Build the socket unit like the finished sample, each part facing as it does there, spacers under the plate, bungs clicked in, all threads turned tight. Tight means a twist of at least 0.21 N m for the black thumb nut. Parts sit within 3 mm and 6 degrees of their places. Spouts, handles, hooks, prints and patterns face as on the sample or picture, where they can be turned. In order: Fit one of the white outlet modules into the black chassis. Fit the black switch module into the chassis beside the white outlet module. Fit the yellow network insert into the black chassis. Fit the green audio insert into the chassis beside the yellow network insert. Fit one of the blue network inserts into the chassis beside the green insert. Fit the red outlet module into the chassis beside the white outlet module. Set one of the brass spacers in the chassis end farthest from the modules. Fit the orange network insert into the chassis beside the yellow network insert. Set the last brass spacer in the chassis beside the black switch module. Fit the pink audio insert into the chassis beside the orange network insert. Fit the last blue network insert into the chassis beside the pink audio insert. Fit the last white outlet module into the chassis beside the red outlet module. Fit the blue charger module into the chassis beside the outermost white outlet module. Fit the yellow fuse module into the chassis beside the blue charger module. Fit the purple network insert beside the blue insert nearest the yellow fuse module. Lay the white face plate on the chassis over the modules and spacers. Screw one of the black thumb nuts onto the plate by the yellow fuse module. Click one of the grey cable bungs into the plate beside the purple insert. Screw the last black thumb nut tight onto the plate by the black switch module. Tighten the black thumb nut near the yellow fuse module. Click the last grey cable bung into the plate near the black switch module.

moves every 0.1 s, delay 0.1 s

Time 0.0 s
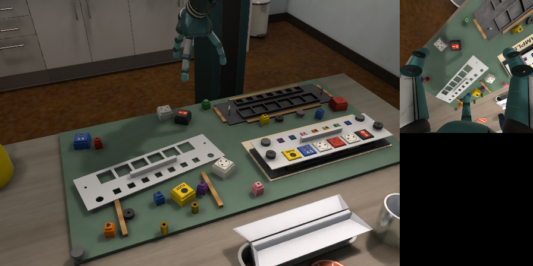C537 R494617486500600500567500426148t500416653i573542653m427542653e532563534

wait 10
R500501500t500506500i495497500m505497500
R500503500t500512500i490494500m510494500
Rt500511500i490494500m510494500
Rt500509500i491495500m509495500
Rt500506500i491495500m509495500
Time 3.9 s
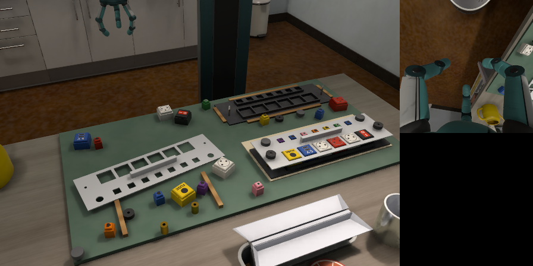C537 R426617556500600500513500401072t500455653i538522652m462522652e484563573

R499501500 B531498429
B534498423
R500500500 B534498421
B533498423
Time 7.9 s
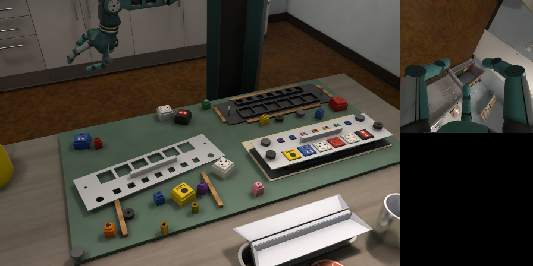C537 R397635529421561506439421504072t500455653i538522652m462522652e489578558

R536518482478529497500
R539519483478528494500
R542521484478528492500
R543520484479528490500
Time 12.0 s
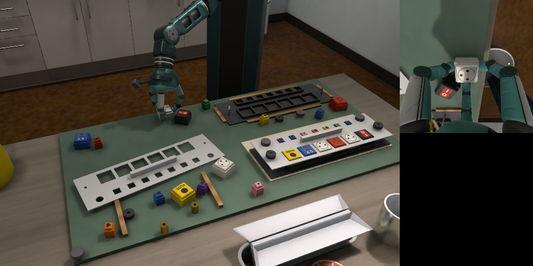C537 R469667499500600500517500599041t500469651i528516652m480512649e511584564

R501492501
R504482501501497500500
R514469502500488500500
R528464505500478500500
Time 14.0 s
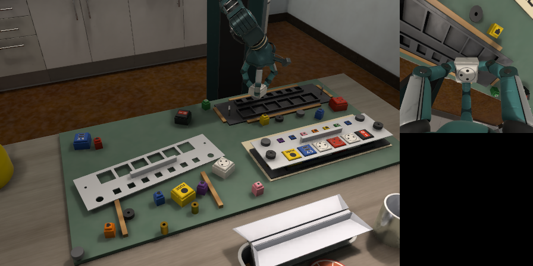C537 R549652513500600500410500456041t500469652i528516652m480512649e521585570

R551500508500460499500i469479482m521489489
R551500508501460499500i469479482m521489489
R551500508501460499500i469479482m521489489
R549502508500462499500i469479482m521489489
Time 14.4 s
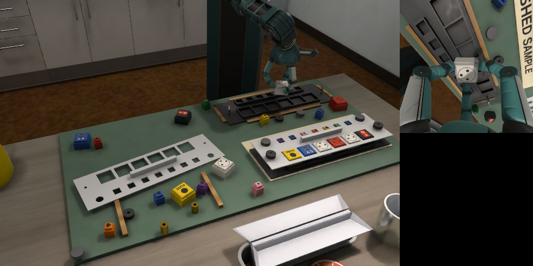C537 R569653516500600500448500415041t500469652i528516652m480512649e528584560

R537511506500470499500i469478481m521489489
R524520505500480499500i469478481m521489489
R511522502500491499500i469478481m521489489
R504518501i469478481m521489489
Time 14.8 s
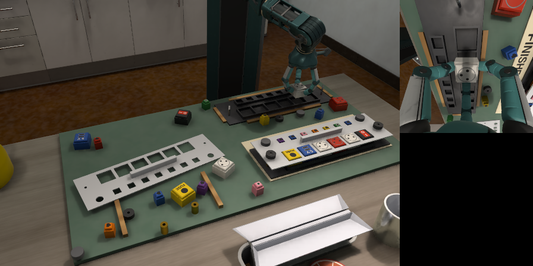C537 R583658518501600500483500401041t500469652i528516652m480512649e540579550

R500510499500500500500i469478481m521490489
R499503500i469478481m521490489
Ri469478481m521490490
Ri469478481m521490490
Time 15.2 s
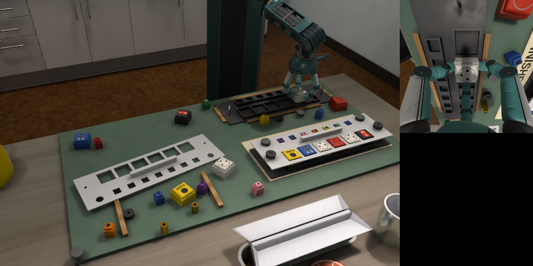C537 R583662518501600500484500401041t500469652i528516652m480512649e543578548

Ri469478481m521490490
Ri469478480m521490489
Ri469478480m521490489
Ri469478480m521490489
Ri469478480m520490489
R499501499i469477480m520490489
R499502499t501526488i469477480m520490489
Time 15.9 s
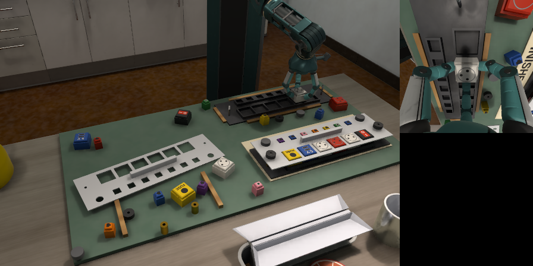C537 R583662518501600500484500401041t500469652i528516651m480512650e542578548

R499504499t501526488i469477480m520490489
R500507500t501526488i469477480m520490489
R500512500t501526488i469477480m520490489
R499515500t501526488i469477480m519491490
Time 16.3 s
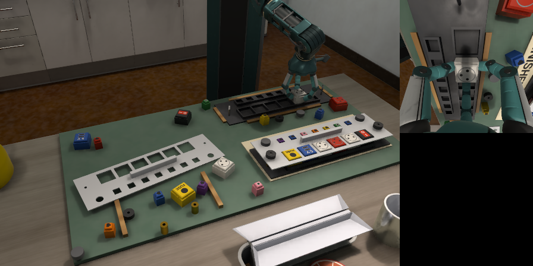C537 R583663518501600500484501401041t500469651i528516651m480512649e543577547

R499513500501500500500i470477481m519491491
Rt501525489i470478482m519491491
Ri469482484m523487487
hold
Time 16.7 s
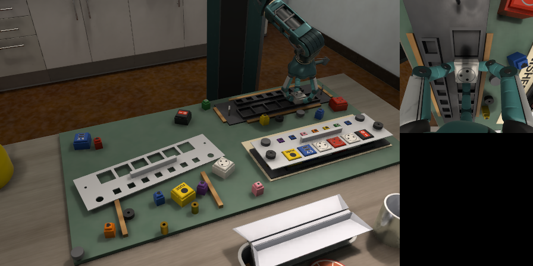C537 R583665518501600501484501401041t500469651i527516651m480512649e545576545

hold
R499504501t500513496i483490494m512493495
R499500501t500499500i499500500m501500500
R499497500i501500500m499500500
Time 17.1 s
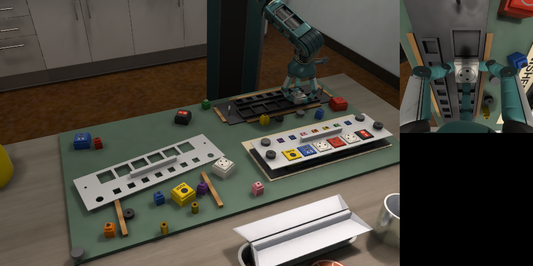C537 R583665518502600501484501401042t500468651i528516651m480512649e544576545

R499492500500500500500t500499500m499501500
R499482501499500499500t500499500i500500499m499501500
R495473500497499497500t500498500i501501500m498501500
R479473496491495493500t500491500i508504500m488507501
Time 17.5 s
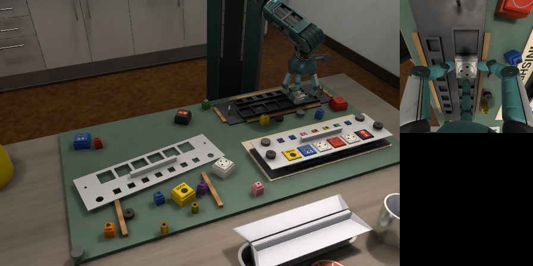C537 R583660518502600500484501401045t500466652i529517651m478512649e542578548

R461478491486490490500i508505501m486508502
R445488488482486492500t500493501m487507503
R436495484481484496500
R432500483483483503500m496502501
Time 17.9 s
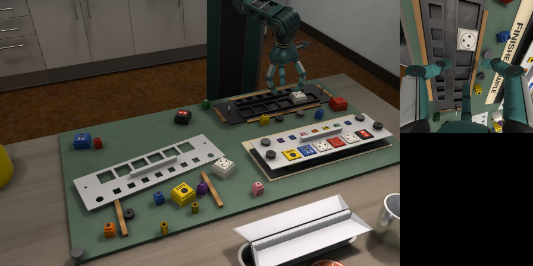C537 R567653514515597482498482402068t500457652i537521652m465520652e528584562

R432501482485483508500i501501500
R433501482489483513500
R433501482494484515500
R432500481499484516500
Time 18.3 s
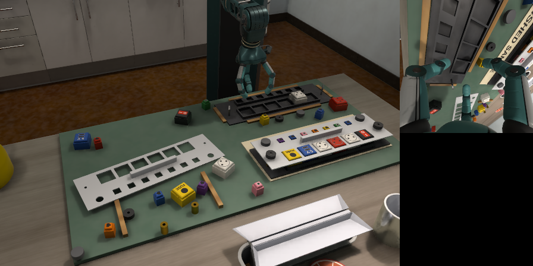C537 R539653506511594468524466409071t500456653i538522652m462522653e522586572

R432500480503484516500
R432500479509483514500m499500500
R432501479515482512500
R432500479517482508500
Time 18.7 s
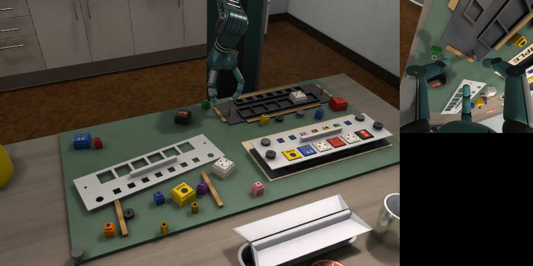C537 R512653499500597476549479416071t500456653i538522652m462522652e521585565

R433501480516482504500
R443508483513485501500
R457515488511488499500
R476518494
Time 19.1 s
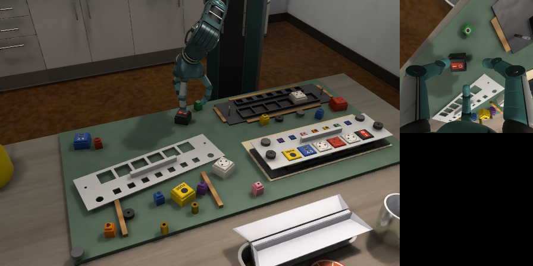C537 R487655492500600496568497427072t500456653i538522652m462522652e514580546

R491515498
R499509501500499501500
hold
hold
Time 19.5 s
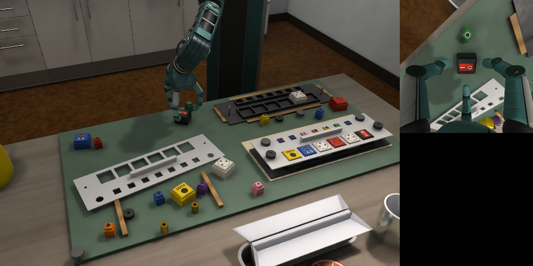C537 R483660491500600500571500430072t500456653i538522652m462522652e511576538

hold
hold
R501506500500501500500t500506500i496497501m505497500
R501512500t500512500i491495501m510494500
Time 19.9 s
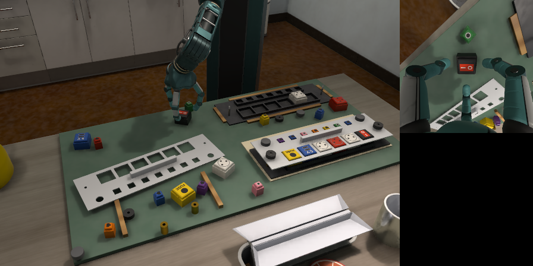C537 R483660491500600500571500430071t500456653i538522652m462522652e511576538

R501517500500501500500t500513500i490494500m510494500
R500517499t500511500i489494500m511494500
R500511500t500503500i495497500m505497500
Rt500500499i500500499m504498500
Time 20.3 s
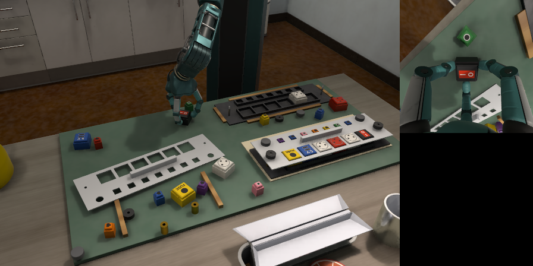C537 R484666491500600500570500429048t500468653i530517653m473515653e510574533

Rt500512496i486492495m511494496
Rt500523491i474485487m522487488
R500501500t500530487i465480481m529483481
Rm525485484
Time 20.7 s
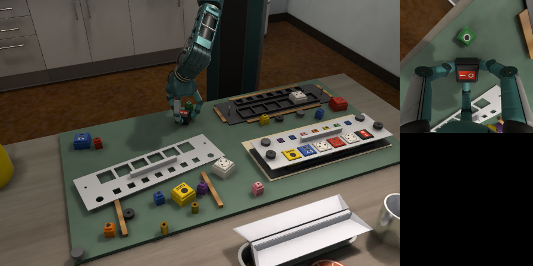C537 R484667492500600500570500429042t500469652i529517652m480512650e510573533

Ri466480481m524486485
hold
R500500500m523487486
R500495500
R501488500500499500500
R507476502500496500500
